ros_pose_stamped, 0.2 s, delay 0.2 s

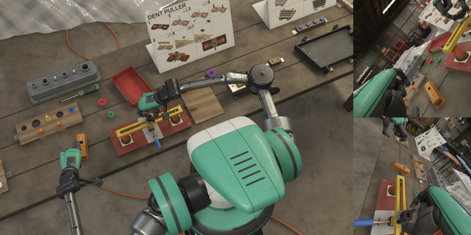R 446 119 166, -1 -1 -100, 48 88 -1, 19, tips 15 23 124, 15 70 125, 6 43 74, -10 40 66, -21 39 59. L 392 448 159, 40 5 -92, -85 39 -35, 30, tips 16 -16 107, 16 -78 108, 6 -44 74, -10 -41 66, -21 -39 60. Base. Camera -242 297 1519, 42 -18 -89, -41 -91 0
right_pose: {position: {x: 0.4455, y: 0.1190, z: 0.1659}, orientation: {x: -0.247, y: -0.969, z: 0.004, w: 0.003}}
right_gripper: {position: 0.0190}
right_thumb: {thumb_x: 0.0150, thumb_y: 0.0228, thumb_z: 0.1244}
right_index: {index_x: 0.0152, index_y: 0.0702, index_z: 0.1253}
right_middle: {middle_x: 0.0064, middle_y: 0.0435, middle_z: 0.0739}
right_ring: {ring_x: -0.0095, ring_y: 0.0401, ring_z: 0.0656}
right_little: {little_x: -0.0214, little_y: 0.0393, little_z: 0.0594}
left_pose: {position: {x: 0.3924, y: 0.4478, z: 0.1591}, orientation: {x: -0.543, y: 0.814, z: -0.091, w: 0.184}}
left_gripper: {position: 0.0303}
left_thumb: {thumb_x: 0.0157, thumb_y: -0.0156, thumb_z: 0.1071}
left_index: {index_x: 0.0163, index_y: -0.0782, index_z: 0.1075}
left_middle: {middle_x: 0.0062, middle_y: -0.0437, middle_z: 0.0740}
left_ring: {ring_x: -0.0100, ring_y: -0.0406, ring_z: 0.0658}
left_little: {little_x: -0.0212, little_y: -0.0387, little_z: 0.0599}
base: {forward: 0.0000, left: 0.0000, turn_left: 0.000}

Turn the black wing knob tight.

right_pose: {position: {x: 0.4469, y: 0.1179, z: 0.1546}, orientation: {x: -0.515, y: -0.857, z: 0.004, w: 0.004}}
right_gripper: {position: 0.0188}
right_thumb: {thumb_x: 0.0144, thumb_y: 0.0226, thumb_z: 0.1244}
right_index: {index_x: 0.0152, index_y: 0.0708, index_z: 0.1252}
right_middle: {middle_x: 0.0064, middle_y: 0.0436, middle_z: 0.0736}
right_ring: {ring_x: -0.0095, ring_y: 0.0402, ring_z: 0.0657}
right_little: {little_x: -0.0210, little_y: 0.0395, little_z: 0.0592}
left_pose: {position: {x: 0.3918, y: 0.4475, z: 0.1592}, orientation: {x: -0.543, y: 0.814, z: -0.091, w: 0.184}}
left_gripper: {position: 0.0307}
left_thumb: {thumb_x: 0.0154, thumb_y: -0.0153, thumb_z: 0.1071}
left_index: {index_x: 0.0164, index_y: -0.0781, index_z: 0.1076}
left_middle: {middle_x: 0.0062, middle_y: -0.0438, middle_z: 0.0738}
left_ring: {ring_x: -0.0101, ring_y: -0.0409, ring_z: 0.0655}
left_little: {little_x: -0.0210, little_y: -0.0386, little_z: 0.0600}
base: {forward: 0.0000, left: -0.0001, turn_left: 0.000}
